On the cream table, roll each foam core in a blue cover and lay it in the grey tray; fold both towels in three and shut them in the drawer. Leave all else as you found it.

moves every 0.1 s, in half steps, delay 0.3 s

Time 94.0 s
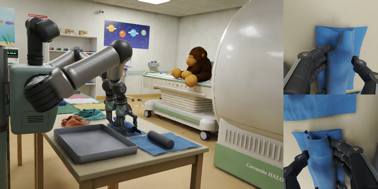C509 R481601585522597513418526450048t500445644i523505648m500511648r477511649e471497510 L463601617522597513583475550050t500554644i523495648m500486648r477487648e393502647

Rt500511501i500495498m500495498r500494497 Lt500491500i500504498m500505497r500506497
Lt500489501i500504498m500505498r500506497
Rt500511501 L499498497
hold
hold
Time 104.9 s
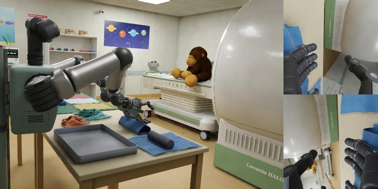C509 R512584604578542547464591479060t500461645i523538646m500538647r477538646e472504515 L494584636577542548536409522059t500540645i523462647m500463646r477462647e392516653

R517500510e514522496 L517500510502500497500
R520500509501500498500e514522496 L520500509502500497500e502508501
R520500509502500497500e510520499 L518502508504502497500e501516503
R517502510 L517500510504502497500e500516504
R517498510504500497500 L517500510502500497500e501514503
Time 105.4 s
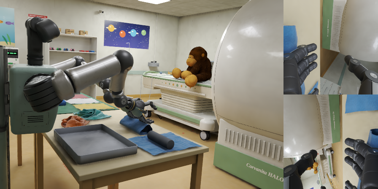C509 R517585608579539548467592480060t500461645i523538646m500538647r477538646e473508516 L498585639578539548533408521059t500540645i523462647m500463646r477462647e393517653

R517498510504500497500e506516501 L519500511502500497500
R517500510502500497500e510524499 L518500508502500497500
R520500509e509522500 L518498508502500497500r500499500
R520500509502500497500e507518499 L518500508e505512498
R517500507505500496500 L517500507505500496500e503520502
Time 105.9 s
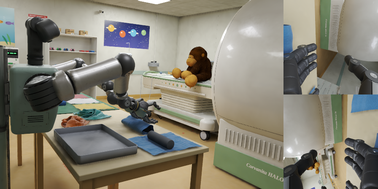C509 R523585611580536548469593481060t500461645i523538646m500538647r477538646e475512516 L504585642579536549531407519060t500540645i523462647m500462646r477462647e393520653

R514498508503500495500 L514500508504500493500e503518502
R512496507503500495500 L512500507504500493500e504512500
R510498506503500495500e506518501 L510500506506502494500e505510498
R508500502 L508500502
R504500497501500498500 L503498499501500498500
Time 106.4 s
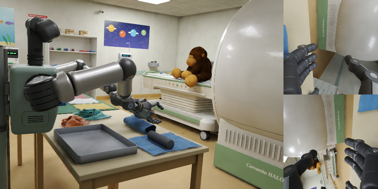C509 R528585614581532549472595483060t500461645i523538646m500538647r477538646e476516517 L509585645580533550528405517060t500540645i523462647m500462646r477462647e394523653

hold
hold
Lr500501500
L499498497r500501500
R499484497497500505500t500496500i500503500m500503500r500503500
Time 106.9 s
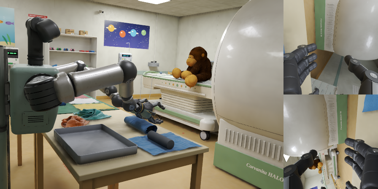C509 R530585615582530549475596484060t500461645i523538646m500538647r477538646e477518517 L511585646581530550525405516060t500540645i523462647m500462646r477462647e394524654

R499460497490500517500t500493500i500506500m500507500r500507500
R500454491486500524500t500490500i500510500m500510500r500510500
R501472478483500527500t500488500i500511500m500511500r500511500
R504492461483500527500t500487500i500512500m500511500r500511500
R507496442484500528500t500488500i500511500m500511500r500511500
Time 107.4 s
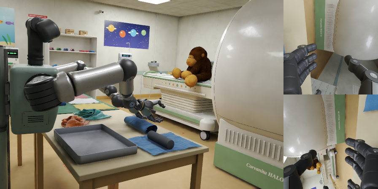C509 R530582615580536548469593481065t500458645i523541646m500541647r477541647e477515515 L511585646581530550525404515060t500540645i523462647m500462646r477462647e394524654

R509496427485500526500m500507500r500507500e519474446
R507496422484498525500
R506494423483498527500
R503496433482500529500
R502500444483500527500
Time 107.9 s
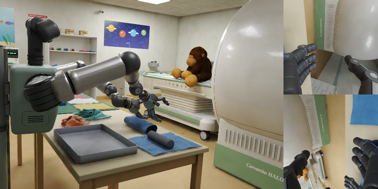C509 R531579603567561541447579468096t500443645i523557647m500557647r477557647e481508504 L511585646582530550525404515060t500540645i523462647m500462646r477462647e394524654

R501504453483500527500
R500508459483500527500
R498510462483500527500
R499514465483500527500
R497518469483502527500
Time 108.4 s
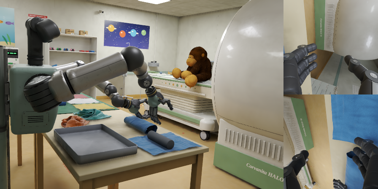C509 R532580586549582530430557457099t500441645i523558647m500557647r477557647e483504494 L511585646582530550525404515060t500540645i523462647m500462646r477462647e394524654

R497514477487502520500
R497504489494500510500
R498498495
hold
hold
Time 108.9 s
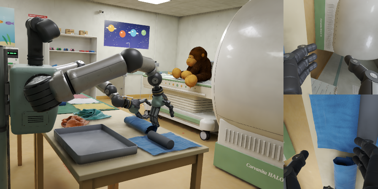C509 R531584578527595516419532451099t500441645i523558647m500557647r477557647e482506499 L511585646581530550525404515060t500540645i523462647m500462646r477462647e394524654

R503492506507500488500t500504500i500497500m500497500r500497500
R505484516513500477500t500508500i500493500m500494500r500493500
R503480523516500475500t500511500i500490500m500490500r500490500
R503482527516500475500t500510500i500489500m500489500r500489500
R502488529516500475500i500489500m500489500r500489500e499496497
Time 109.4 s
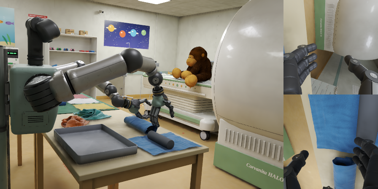C509 R531583578529594518420534451098t500441645i523558647m500557647r477557647e483506498 L511585646581530550525404516060t500540645i523462647m500462646r477462647e394524654

R500490532516500475500t500505500i500489500m500490500r500490500
R498494533516500475500t500505500i500495500m500495500r500495500
R496496537516500475500t500507500i500496500m500496500r500496500
R494500544515500477500t500497500i500499500m500499500r500499500
R492500555515500477500t500500499i500496500m500496500r500496500
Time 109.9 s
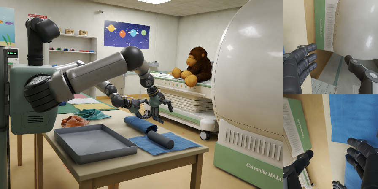C509 R533579587550581530431559458072t500452645i523542647m500542647r477542647e483504494 L511585646581530550525404515060t500540645i523462647m500462646r477462647e394524654

R490502563516500475500t500501500i500499500m500499500r500499500
R488502567517500473500t500504500i500499500m500499500
R487502564516500475500t500505500
R489502556516500475500t500501500
R492504539516500475500t500503500i500498500m500498500r500498500
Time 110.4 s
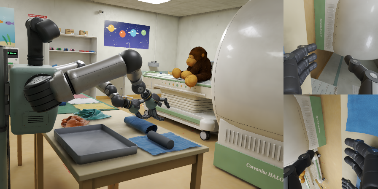C509 R532579601567562541447578468066t500455645i523538647m500538647r477538647e481507502 L511585646581530550525404515060t500540645i523462647m500462646r477462647e394524654

R493506521515500477500t500501500i500501500m500500499r500500499
R496518507514500478500t500502500i500499500m500499500r500499500
R496526500512500482500i500501500m500501500r500501500e496524520
R497524496506500490500
R499514497
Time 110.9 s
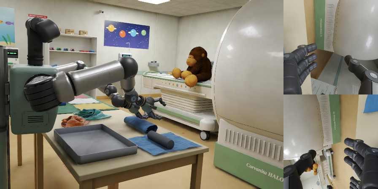C509 R530580615579539548467592480061t500459645i523537647m500537647r477537647e478514513 L511585646581530550525404516060t500540645i523462647m500462646r477462647e394524654

R499506497
R499500497
hold
hold
R492496493499500502500 L492498493499500502500
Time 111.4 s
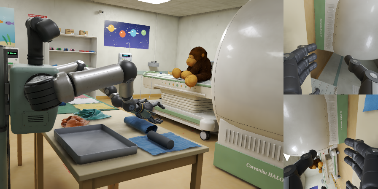C509 R530585615582529550475596485061t500460645i523538647m500538647r477538647e477518516 L511585646581530550525404515060t500540645i523462647m500462646r477462647e394524653

R486496488497500505500 L485496489497500505500
R476496482496500507500 L475496484496500507500
R467496477495500509500 L467496477496500507500r500499500
R461494476496500507500 L462496474496500507500
R462494474497500505500 L460494473497500505500
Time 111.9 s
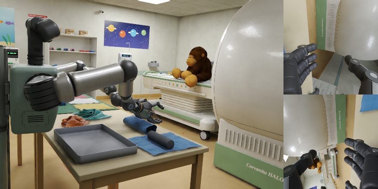C509 R528585614581532549473595483061t500460645i523538647m500538647r477538647e478518515 L509585645581532549528405517060t500540645i523462647m500462646r477463647e393524654

R460494473497500505500 L460494473497500505500
R460494473497500505500 L462492474497500505500
R462494474497502505500e498492495 L463494472497500505500
R465494476496502507500e496490500 L464494473497498505500
R464496478496500507500 L465496476496498507500
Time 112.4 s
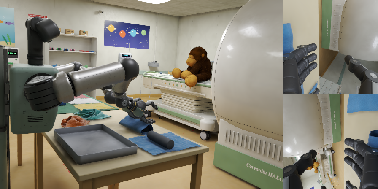C509 R517584607578539549467592480061t500460645i523538647m500538647r477538647e479515512 L498585639579539548533408520060t500540645i523462647m500462646r477462647e389526656

R467498477494500506500 L469498478495500509500
R467502477493500508500 L467502477495500509500
R464504478495500509500 L465504476495500509500e516484493
R461504476494500510500 L463504472494500510500e518470487
R464504475493500512500e492480502 L464504475494498510500e515464485
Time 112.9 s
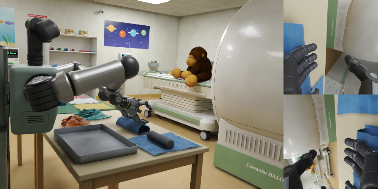C509 R508584602576545547461589476061t500460645i523538647m500538647r477538647e479513510 L489584633576546546539411524060t500540645i523462647m500462647r477463647e389526656

R474502481491500516500e489470499 L474502481492498514500r500498500e508458486
R487500490488500518500e495478493 L487502490489500519500e499458490
R494502494487500520500 L496502495488500521500e494472494
R496502495488500521500 L496502495487500523500
R496502495488500521500 L494504494486500522500m500498501
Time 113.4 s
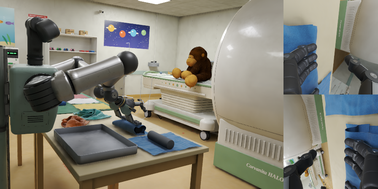C509 R499586596570557543451582470061t500460645i523538647m500538647r477538647e478509510 L480586627570557543549418530059t500540645i523462647m500463646r477463646e392518653

R494502494487500520500 L494504494487500520500r500496501e498484495
R492504493486500522500 L492506493488500521500e504474489
R490506492487500523500 L490508492488500521500m500496501e506480490
R490508492488500521500e495490502 L490510492488500521500
R490510492487500520500e487480507 L492512493487500520500m500496500r500494500
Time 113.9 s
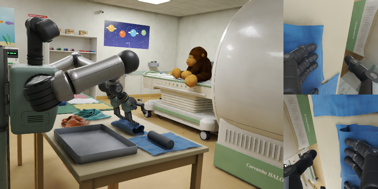C509 R497587595557575535436567461061t500460645i523538647m500538647r477538647e479507507 L479587626557575534564434539058t500540645i523462647m500464647r477464646e390512652

R490508492487500520500 L492514493487500520500m500495500
R490510492486500522500 L492514493487500523500
R490512492487500523500e494502510 L492516493488500521500r500494501
R490512492488500521500e488492514 L493514492488500521500e517492489
R489510491487500520500e489498516 L490514492488500521500r500498501e518482485
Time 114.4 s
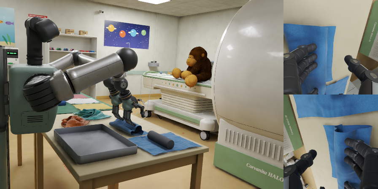C509 R494590593540588525425547454061t500460645i523538647m500538647r477538647e478505507 L475590624540588524575453546060t500540645i523462647m500462646r477462646e391508651

R490510492488500518500e493508517 L492512493490500517500e518488487
R494508494493500512500 L494506494494500510500m500501500r500501500e513498493
Lm500502500r500503500
Lm500503500r500504499
L498496499500500500500
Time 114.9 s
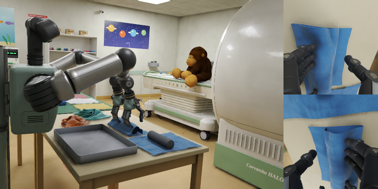C509 R492594592523596514418527450061t500460645i523538647m500538647r477538647e476505511 L473594623523596514582473550063t500540645i523462647m500459647r477458647e395506648

hold
Lr500501500
R499498497
hold
R497498496498500503500t500497500i500503500m500504500r500504500 L497500496499500502500t500503500i500497500m500497500r500497500
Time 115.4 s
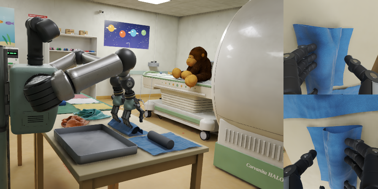C509 R492594592522597514418526450061t500460645i523538647m500538647r477538647e476506511 L473594623522597513583474550061t500540645i523462647m500461647r477462646e395506647

R496502495495500509500t500494500i500507500m500507500r500507500 L496502495495500509500t500507500i500493500m500494500r500493500
R494506494493500512500t500492500i500509500m500508500r500509500 L494504494492500514500t500509500i500492500m500492500r500491500
R494506494490500513500m500506500r500506500e489504519 L494504494492500514500e516494488
R496506495490500513500e485500523 L496504495490500513500e517490486
R497504496492500514500i500501500 L497504496490500513500r500499500
R497506496492500514500 L499506497492500514500e522496485
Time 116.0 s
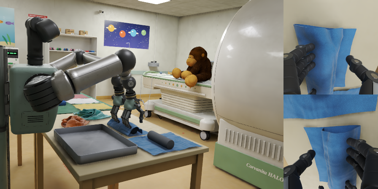C509 R491595591517598511416520449070t500455645i523544647m500543647r477544647e475507512 L472595623516598510584481551070t500545645i523457647m500457647r477456647e397506647

R501508498492500514500e483512527 L501508498492500514500
R501508498494500515500 L501506498490498513500
R501506498494500515500 L498508499489500512500
R497510496492500514500 L498508499490500513500
R499510497492500514500 L501508498490500513500
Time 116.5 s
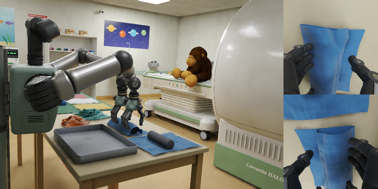C509 R490597591503600502415504448077t500452645i523547647m500546647r477546647e472508518 L472597622503600502585496552077t500549645i523454647m500454647r477453647e401504643

R499512497493500517500e471520539 L501510498490500513500
R499512497494500515500 L500510500490500513500
R500508500494500510500 L499508497492500510500
L499504497
R497498496
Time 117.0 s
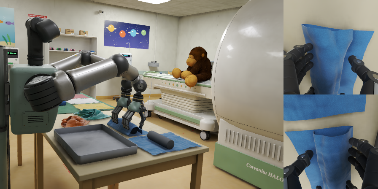C509 R491600591489599496415488449077t500452645i523547647m500547647r477546647e467512526 L472599622491599492585512552077t500549645i523454647m500454647r477453647e407507640

hold
hold
hold
R497500496t500501500i500499500m500499500r500499500 L499498497t500498500i500501500m500501500r500502500
R496500495t500505500i500495500m500495500r500495500 L497498496t500495500i500504500m500505500r500505500
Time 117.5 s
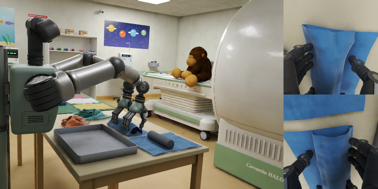C509 R491601591484598493416483449077t500452645i523547647m500547647r477546647e463515530 L472601622487598489584517551077t500549645i523454647m500454647r477453647e410508639

Rt500508500i500492500m500492500r500492500 Lt500491500i500508500m500508500r500508500
Rt500511500i500489500m500489500r500489500 Lt500489500i500510500m500510500r500510500
Rt500510500i500489500m500488500r500488500 Lt500490500i500511500m500511500r500511500
Rt500510500i500494500m500495500r500495500 Lt500490500i500505500m500505500r500506500
Rt500505500i500495500m500495500r500495500 Lt500495500i500505500m500505500r500505500
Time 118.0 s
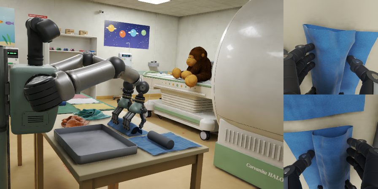C509 R491601591484598493416483449067t500457645i523541647m500541647r477541647e464515530 L472601622487598489584517551067t500543645i523459647m500459647r477459647e410508639

Rt500502500i500499500m500499500r500499500 Lt500499500i500501500m500501500r500501500
Rt500503499i500497500m500497500r500497500 Lt500497499i500504499m500503499r500503499
Rt500507498i500496499m500495499r500495499 Lt500493498i500505499m500505499r500505499
Rt500510498i500495499m500494499r500494499 Lt500490498i500505499m500506499r500506499
R497498494i500496499
hold
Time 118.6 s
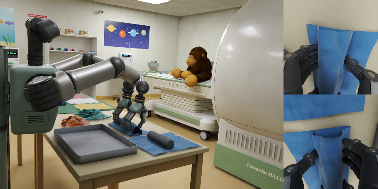C509 R491601591484598493416483449050t500466645i523532647m500533647r477533647e464515530 L472601622487598489584517551050t500535645i523468647m500467647r477467646e410508639

Rm500494499r500494499
hold
hold
R493492492504500493500 L491490495506498494500
R486486488508500486500 L485484489510498487500
R482484483510500483500 L482484488511500485500i500502499
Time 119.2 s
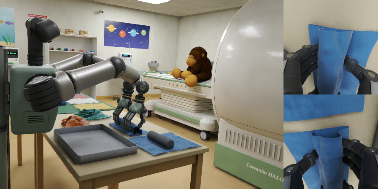C509 R490601591484598493416483449049t500466645i523530646m500532647r477532647e464515530 L472601622487598489584517551050t500534645i523471646m500467647r477467646e410508639

R481490485509500484500 L480490487511500488500
R483494486508500486500 L482496488510500490500i500502500
R483496486505500487500 L482498488508500490500
R483498486504500489500 L479498488508500490500
R480498487506500490500 L479498488508498490500
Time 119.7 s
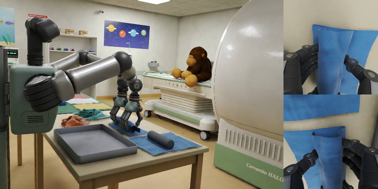C509 R487599589496600500415496448049t500466645i523529646m500532647r477532646e471509519 L468598620498600497585503552050t500534645i523472646m500467647r477467646e402506643

R481498485506500490500i500497500 L480498487507498492500
R482498483505500491500 L481498485507500492500m500507499
R483502486504502493500 L480502487506500494500t500491498e488496505
R482504488504502493500 L481506489503500495500e491498504
R484508489504500493500 L481510489503500495500i500501500
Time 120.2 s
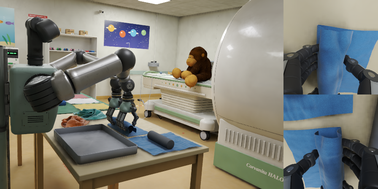C509 R482599586506600504415508448049t500466645i523529646m500532647r477532646e475506512 L463598617507600504585493552049t500534645i523472646m500467647r477467646e396506647

R486510488503500495500 L484510489503500495500
R491506491
Rm500494499 L496500495
hold
hold
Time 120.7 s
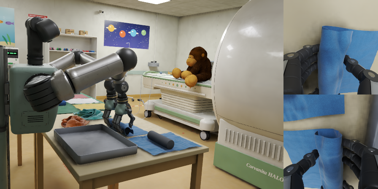C509 R478601583512599507416514448048t500466645i523529646m500532647r477532646e477505509 L459601614512599507585486552049t500534645i523473646m500467647r477467646e393506648

R503498499497500510500 L502498501495500509500
R506498501493500517500 L505498503489500516500
R508500502489500519500r500494499 L507500504488500518500
R508500502488502521500 L507500504488500518500
R508500502491502520500 L507498504486500517500
R506502501491500520500e482512533 L507498504485500519500
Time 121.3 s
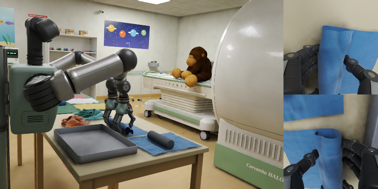C509 R478601584505600505415507448048t500466645i523529646m500532647r477532646e477506510 L460601615506600503585493552049t500534645i523473646m500467647r477467646e395506648

R506502501490500522500e473508540 L505498503488500518500
R508500502490500522500 L505498503488498518500e537494475
R508502502491500520500 L507498504485498519500e541486468
R506502501491502520500e461522554 L509498505486500517500r500507499e544494467
R506504501489502519500 L509500505488500518500e545506468
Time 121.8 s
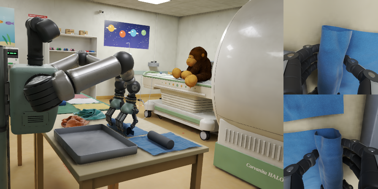C509 R480601585485599494416485448048t500466645i523529646m500532646r477532646e472509518 L461601616489599490585515551050t500534645i523473646m500467647r477466646e402508645

R505504503490500517500t500509498e456528551 L507500504488498518500e547506465
R503502502496500511500 Le532502475
L502498497498500503500
R496502495500500500500
hold
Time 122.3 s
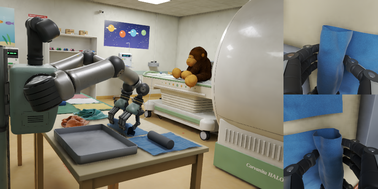C509 R482601586467593486420464452048t500467645i523529646m500532646r477532646e462514531 L463601617472593477580536549050t500534645i523473646m500466647r477466647e412506636

hold
L499498497
R499502497501500498500 L499498497501500498500r500507499
R503498502506500490500t500505499i500501500m500497500r500497500 L506494501508500490500t500494499i500498500m500504499r500504499
R509494505510500478500t500499500i500505500m500502500r500502500 L510490506514500483500t500501500i500493501m500499500r500499500
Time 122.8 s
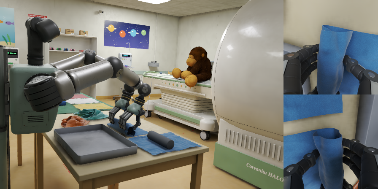C509 R483601586465592485421462452048t500467645i523529646m500532646r477532646e461515532 L464601617471593476579537548050t500534645i523473646m500467647r477466647e414506635

R510490503512500475500t500494500i500508500m500505500r500506500 L510486503516500479500t500505500i500490500m500496500r500496500
R508484502513498473500t500493500i500508500m500506500r500506500 L508484502517500477500t500506500i500491500m500496500r500496500
R504484500512498475500i500505500 L504484500519500478500m500496500
R504484500512500475500m500502500 L504484500519500478500m500498500
R504484500511500476500 L504486500516500479500
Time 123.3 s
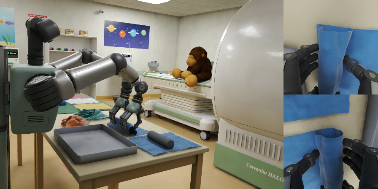C509 R485599587479597491417478449053t500465645i523535646m500535647r477535647e465511527 L466599619483597486583522551054t500536645i523466647m500464647r477464647e408504638

R502486501510500478500 L504488500515500481500
R502486501512500479500 L502488501512500482500
R503488499513500480500 L503488499512500482500
R503488499513500480500 L503488499512500482500e481490505
R502488501512500482500 L503488499513500480500e479490504
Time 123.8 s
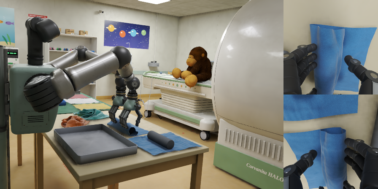C509 R487596589502600501415502448060t500460645i523538646m500538647r477538647e470503517 L468596620502600501585497552060t500540645i523462646m500462647r477462647e400501642

R503488499512500482500 L502488501512500479500
R503488499512500482500 L502490501511500481500
R504488500513500480500 L504488500512500482500
R504488500512500479500 L504488500513500480500
R504488500512500479500 L504488500513500480500
